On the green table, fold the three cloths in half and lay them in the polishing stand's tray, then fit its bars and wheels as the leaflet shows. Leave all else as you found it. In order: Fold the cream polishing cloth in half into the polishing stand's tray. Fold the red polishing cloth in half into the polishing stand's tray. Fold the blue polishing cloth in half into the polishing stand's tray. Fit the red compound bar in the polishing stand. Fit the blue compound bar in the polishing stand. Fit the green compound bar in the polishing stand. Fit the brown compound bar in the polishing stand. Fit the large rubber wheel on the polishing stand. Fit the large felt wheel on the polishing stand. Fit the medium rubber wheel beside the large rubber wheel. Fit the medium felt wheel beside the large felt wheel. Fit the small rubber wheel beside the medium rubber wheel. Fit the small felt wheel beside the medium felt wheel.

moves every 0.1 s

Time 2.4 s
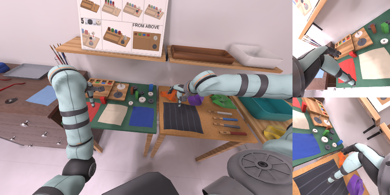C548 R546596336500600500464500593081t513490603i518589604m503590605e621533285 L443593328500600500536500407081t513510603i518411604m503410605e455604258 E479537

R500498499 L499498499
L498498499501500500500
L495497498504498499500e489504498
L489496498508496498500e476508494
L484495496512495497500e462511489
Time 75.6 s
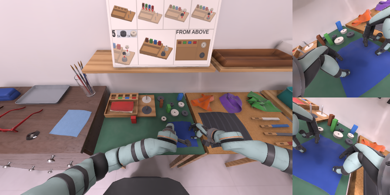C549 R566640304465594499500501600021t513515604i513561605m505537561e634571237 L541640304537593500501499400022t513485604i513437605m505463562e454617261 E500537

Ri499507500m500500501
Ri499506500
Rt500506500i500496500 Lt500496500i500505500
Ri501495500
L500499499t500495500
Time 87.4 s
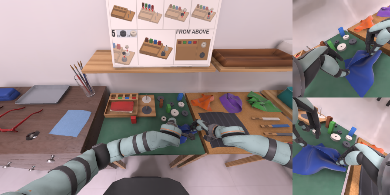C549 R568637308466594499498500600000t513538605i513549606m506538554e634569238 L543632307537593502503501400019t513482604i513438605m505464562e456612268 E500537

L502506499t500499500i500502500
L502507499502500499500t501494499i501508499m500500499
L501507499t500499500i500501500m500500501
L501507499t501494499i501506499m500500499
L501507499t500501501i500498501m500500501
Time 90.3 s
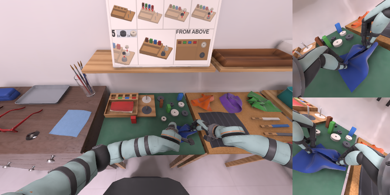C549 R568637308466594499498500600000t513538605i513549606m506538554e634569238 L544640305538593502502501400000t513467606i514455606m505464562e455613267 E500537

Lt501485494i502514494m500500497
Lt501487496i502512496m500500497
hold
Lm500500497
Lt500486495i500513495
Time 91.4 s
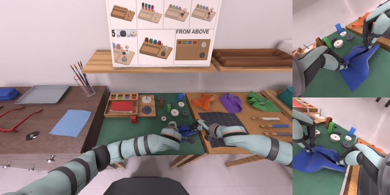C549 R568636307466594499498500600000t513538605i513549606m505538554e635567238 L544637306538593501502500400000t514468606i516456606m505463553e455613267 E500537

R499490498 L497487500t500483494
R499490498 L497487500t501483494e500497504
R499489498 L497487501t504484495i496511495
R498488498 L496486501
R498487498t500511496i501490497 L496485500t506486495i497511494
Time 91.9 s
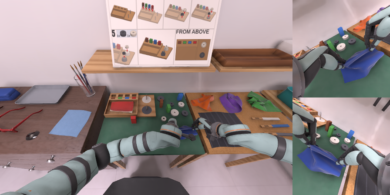C549 R567631307466594499498500600000t513538605i513549606m506538554e635563238 L543632306538593501502500400000t507461604i518461605m505462553e456612268 E500537

R498486498t501512496i502489497m500500499 L496485500t509485495i501514493
R497485498t501514495i502487496 L496484500t510483495i503516492
R496485499t501516494i502486495 L495485500t510481494i503518491
R496486499t501518493i503485494m500500499 L494487500t511480492i504519490
R495487498t501519492i503484493 L493488501e498498504
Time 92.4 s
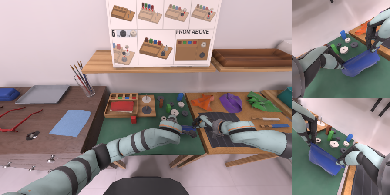C549 R566624306466594499498500600000t513537605i513548606m506538554e636558239 L541624307538593501502500400000t503461604i515460605m505461553e457612268 E500537

R493488499 L492489501
R492490500 L491490500i504519490
R491492500 L490491500
R490492500 L490492500
R491494501 L490494500
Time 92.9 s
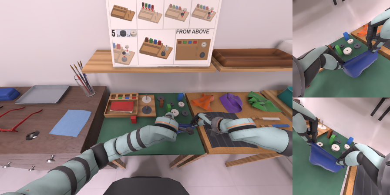C549 R561619306466594499498500600000t514538605i514548606m506538553e635558241 L536619307538593501502500400000t503461603i515460604m505462553e455612269 E500537

R492495501 L491495500
R495496500 L494497499
L497498499
hold
hold
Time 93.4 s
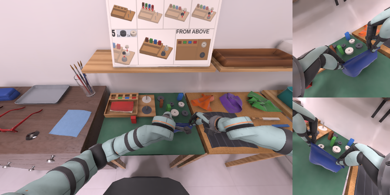C549 R559618307466594499498500600000t514538605i514548606m506538553e635560243 L534618308538593501502500400000t503461603i515460604m505462553e453612268 E500537

hold
R499499499
R498499499t501519493i503484494 L497498499t511481493i504518491
R493498499t501518493i502485494 L493498499t511482494i503516492e493497504
R487497499 L489498499t511483495i503515493e487496507
R483497499i501485494 L486497499t511484495i503514493e483495509
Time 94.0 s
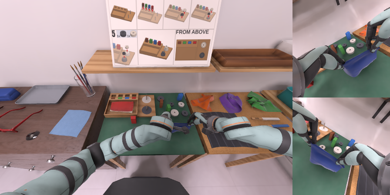C549 R556618307466594499498500600000t513538605i513549606m506538553e634563245 L532618308538593501502500400000t503461604i515461604m505462553e450612270 E500537

R482498499t501517494 L484497499t510485495e481493512
R481497499t501513496i502489497 L482497499t511484495e479492512
R479497499t500509497i501493498 L481497498e480496506
R478497498m500500501 L480497498i502512494e483500499
R477497497m500499502 L479497498e485506491
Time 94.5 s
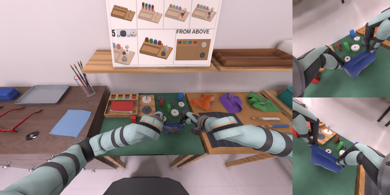C549 R546617306466594499498500600000t513537605i513548606m506538553e629573252 L522617307538593501502500400000t503462604i515462604m505462553e440610273 E500537

R476497497i501493498 L477498497t510485496
R476497497 L475498497t510485496
R475497497m500500501 L474497497
R474497497 L474497497
R473497497 L473497498
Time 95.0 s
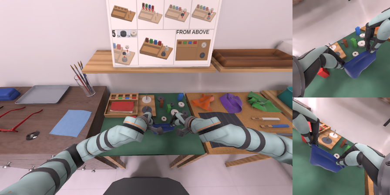C549 R534617305466594499498500600000t513537605i513549606m506537555e620583262 L511617306538593501502500400000t504462604i516463604m505461553e429612268 E500537

R473497498e477513522 L473497498
R473497498 L472497498
R473496499 L472497499e472494494
R473495500 L473497499
R474496500 L473496501i501511495
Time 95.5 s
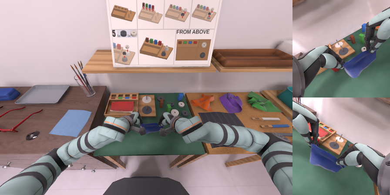C549 R520616305466594499498500600000t513537605i513549606m506537555e606590273 L496616306538593501502500400000t504462604i516463604m505461553e415610263 E500537

R473495501501500500500 L472495501
R471493502 L471493501
R470491502502500500500 L470491502501500501500
R470490502 L470491503502500500500
R470490503 L470490504
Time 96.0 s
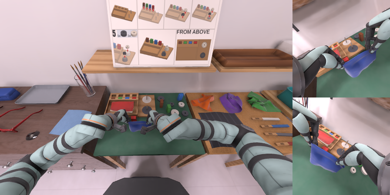C549 R502612306466594501498498600000t513537605i513549606m506537555e589594282 L478612307538593502502501400000t504462604i516462604m505461553e400605257 E500537

R471490505501500500500 L470490505501500500500
R473490506502500500500t500510497i501492498e473495513 L473490506501500501500
R476490508t501512496i502491497e476493511 L476491508502500501500
R480492510502500501500t501513495i502490496m500500499e480494509 L479492511
R483494512t501514495i502488496 L482494513501500500500
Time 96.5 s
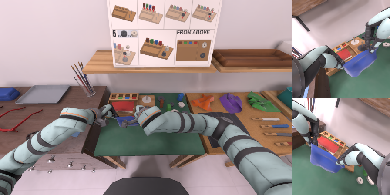C549 R488608311466594503498496600000t514537605i514548606m506537555e574591289 L464608312537593504501504400000t504462604i516462604m505461553e389597251 E500537

R487496515502500500500t501515494i502487495m500500498 L486496514502500500500
R490497516502500500500t501517494i502486495 L489497516503499500500
R491498516503500501500 L491498517503499500500
R492498517504500501500 L492498517503500500500
R492498518 L492499518503500500500
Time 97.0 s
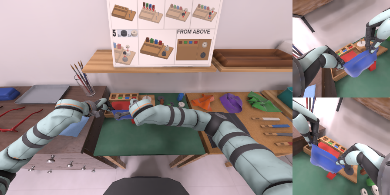C549 R481607319466594507498492600000t513538605i513548606m506538553e568589291 L458607320538592507502507400000t504462604i516462604m505461553e387595250 E500537

R492498518503500500500 L491499518503500500500
R492498518503500500500 L491498518503500500500
R493498517503500501500 L492498518503500501500
R493498517503500501500 L492498517503500501500
R493499516503501500500 L493498516
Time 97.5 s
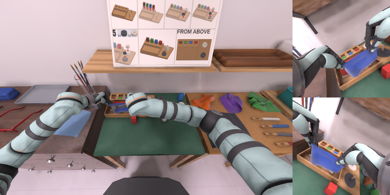C549 R476607329466593511498488599000t513538605i513548606m506538553e564586293 L452607331537592512501512401000t504462604i516462604m505461553e388595252 E500537

R493499515e493492504 L493498515502500500500
R494498513502500501500 L494498513502500500500
R497498507 L497498507502499500500
R500498501501500500500
Rt501512496i502489496
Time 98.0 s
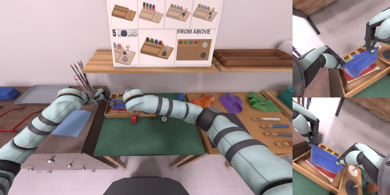C549 R473607336466593514498485599000t513538605i513548606m506538553e561584294 L449607337537592515502515401000t504462604i516462604m505461553e388595253 E500537

Rt500509497i501492497
Rm500499501
Rm500499502
R502499499i501492498
R503499499 L502498499
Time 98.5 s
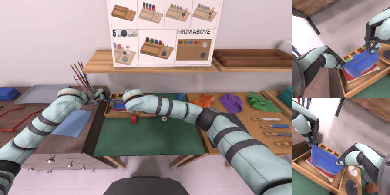C549 R473607336466593514499484599000t513538605i513549606m506537554e561584294 L449607337537592515502515401000t504462604i516462604m505461553e388595253 E500537

hold
hold
hold
R501498499
hold
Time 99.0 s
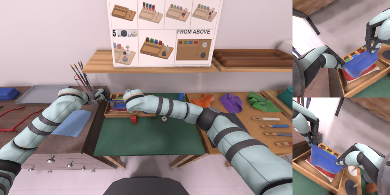C549 R473608336466593514499484599000t513537605i513548606m506537555e562584294 L449607337537592515502515401000t504462604i516462604m505461553e388595253 E500537

hold
Rm500500501
R501498501 L501499501
R501498504501500500500 L501499504501501500500
R501499507502500500500 L501499507
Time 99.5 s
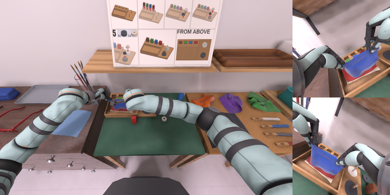C549 R473607337466593514499484599000t513537605i513548606m506537555e562583294 L450607338537592515502516401000t504462604i516462604m505461553e389595254 E500537

R501500509 L500499508502500500500
R501499509502500500500 L500499509
R501499509 L501499509502500500500
R501500509502500500500 L501499510502500500500
R502500510502500501500 L501500510502500500500
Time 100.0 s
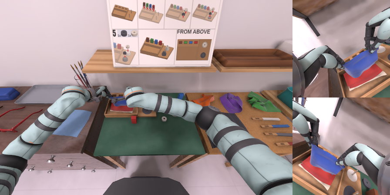C549 R473608343466593518498481598000t513537605i513548606m506537556e561582295 L449608344538591518502519402000t504462604i516462604m505461553e391596256 E500537

R502500511502500501500 L501500510502500500500
R501500511503500500500 L500500511502500500500
R501500511 L500500512503500501500
R501500512502500500500 L501500512
R501500513503500500500 L501500512502499500500
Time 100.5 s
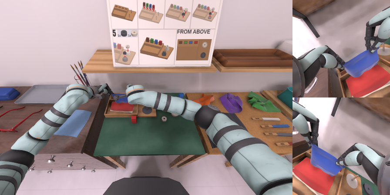C549 R473609350466592521498477597000t513537605i513548606m506537556e560581295 L449609351537590521501522403000t504462604i516462604m505461553e394597260 E500537

R501500512503500500500t500510497e497494502 L501500512503500500500
R501501513 L501500513503500500500
R502501514502500500500 L500501514502500500500
R501501516503500500500 L500501516502500500500
R501501517 L501501518503500500500
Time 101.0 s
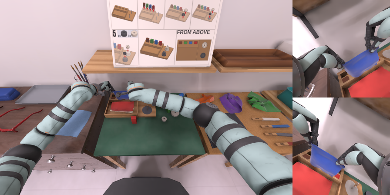C549 R473611358466591524498473596000t513537605i513548606m505537556e558579296 L449611359537589525501526403000t504462604i516462604m505461553e398597264 E500537

R501501516502500501500t501511497i502491497 L501502517
R501502515503500501500t501512496i502490496m500500499 L500501515502500500500
R501503511t500510497i501492497 L501502510502500500500
R501504506 L501504505
R501507500500500500500 L501508500
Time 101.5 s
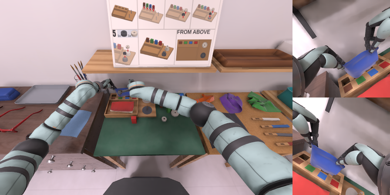C549 R473613366465590527498470596000t513538605i513549606m505538555e554578296 L449613367538588528501529404000t504462604i516462604m505461553e401597267 E500537

R501512496498500500500m500499500 L500513496498499500500
R502513493497500500500 L501512493497499500500
R502510491496500500500e500502500 L501508492496500500500
R501505489495500500500 L501505489495500500500
R501501486494500500500 L501501486494500501500
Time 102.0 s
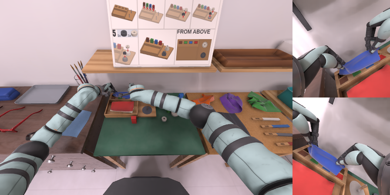C549 R473619363466591521498476597000t513538605i513549606m505538555e555580295 L449619364538590522502523403000t504462604i516462604m505461553e401599265 E500537

R502499484494500500500 L501499484494500500500
R501499484494500500500 L500499483494500500500
R501500484494500500500 L500499485494501500500
R501501486494500500500 L501501487494501500500
R501502489494500500500 L501502489494500500500
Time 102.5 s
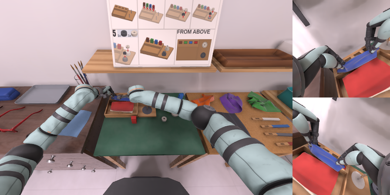C549 R473620355466593511498488599000t513538605i513549606m505537555e557582295 L449620356538592512501512401000t504462604i516462604m505461553e398598263 E500537

R501503490494500500500 L501503490494500500500
R501505491494500500500 L501505490494500500500
R501505491494500500500 L501505491494500500500
R502505491495500500500 L501505491494500500500
R502506491495500500500 L500506491495500501500
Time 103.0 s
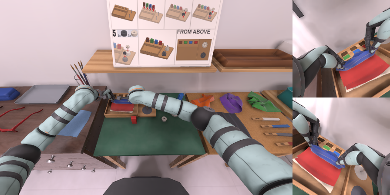C549 R473624350466594501498499600000t513538605i513549606m505537555e557583294 L449624350538592501502501400000t504462604i516462604m505461553e397597263 E500537

R501507491495500500500 L501506491496500500500
R501508491496500500500e499500500 L501507492496500500500
R501507491497500500500 L500507492496500500500
R501506492497500500500 L500506491497500500500
R501506491497500500500 L501505491498500500500
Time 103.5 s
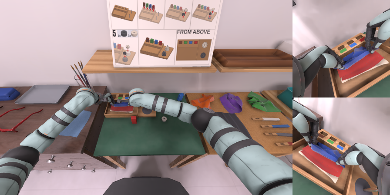C549 R473629345466594494498506600000t513538605i513549606m505537555e557585293 L449629346538592495502494400000t504462604i516462604m505461553e396598261 E500537

R501504491 L501505491498500500500
R501503491499500500500 L501504492
R501504492 L501503492
R501502493499500500500 L500502493499501500500
hold
